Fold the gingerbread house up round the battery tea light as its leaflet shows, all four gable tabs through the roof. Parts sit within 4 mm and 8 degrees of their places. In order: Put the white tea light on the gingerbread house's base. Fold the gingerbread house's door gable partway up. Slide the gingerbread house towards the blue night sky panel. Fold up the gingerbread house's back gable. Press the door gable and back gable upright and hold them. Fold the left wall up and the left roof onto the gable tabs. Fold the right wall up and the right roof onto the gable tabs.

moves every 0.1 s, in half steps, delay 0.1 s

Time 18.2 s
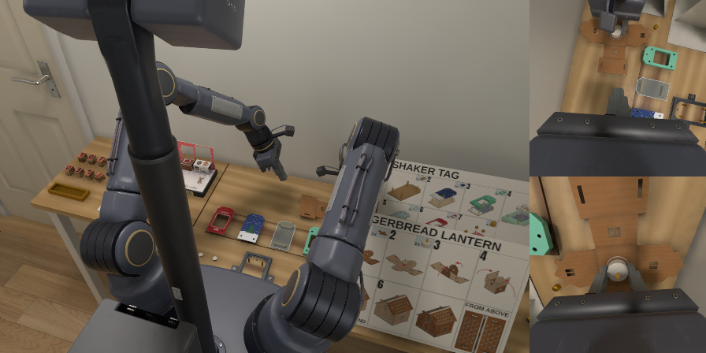C543 R560741466500600500517500599035e552628411 L512708470543590492483500402000e435609437

hold
hold
hold
R500498498500500500525 L508504501499500496500
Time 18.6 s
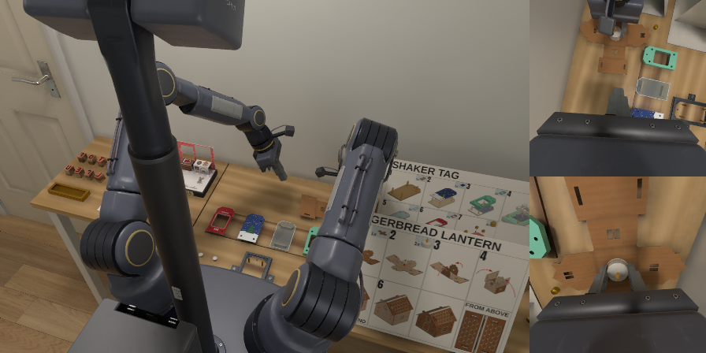C543 R560742466500600500518500598035e552628411 L512708470543590492483500402000e435609437

L516510501499500494500
L520514501499500492500
L522512501499500492500
R500490498 L526516500499500492500
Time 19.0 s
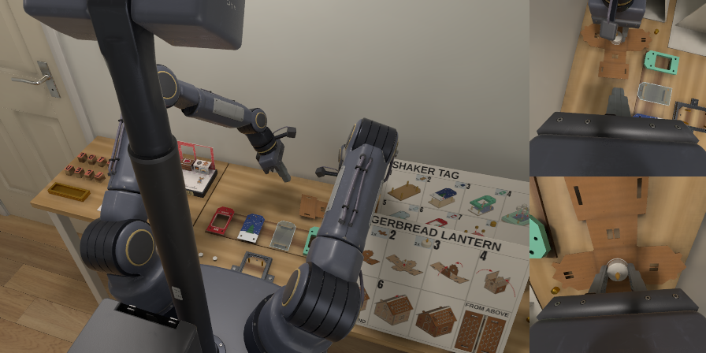C543 R560742466500600500518500598048e552628411 L516711471548588491482500402000e436613440

R502476498 L532520499498500488500
R501452496 L550534496497500482500
R498434490502500500500e506454475 L564546494496500476500
R494438462508500497500 L574552492496500472500
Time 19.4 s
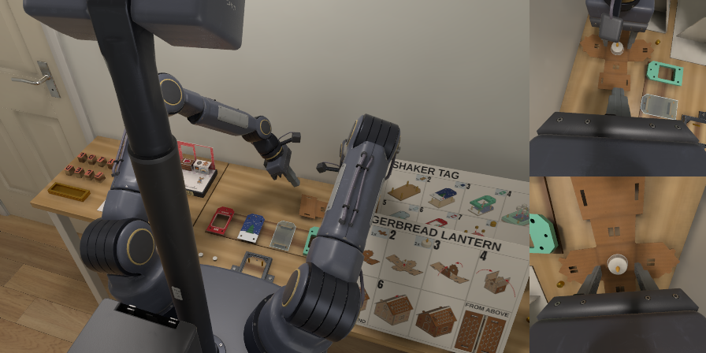C543 R561734466500600500518500598060e552622408 L526718471557581489482500402000e438624445

R491448433513500494500 L578552492495500470500
R489468415517500489500 L572550493496500474500
R486484411518502485500 L567550491497500478500
R485510428515504477500 L557544491498500486500
